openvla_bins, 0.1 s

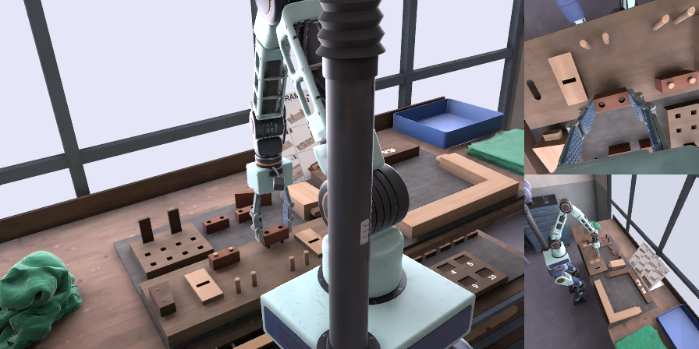R 29 136 1205, 7 90 44, -87 27 -41, 69. Base. Camera 731, -7 -90 -43

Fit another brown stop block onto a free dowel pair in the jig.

129 132 130 128 128 128 113 128 128 128
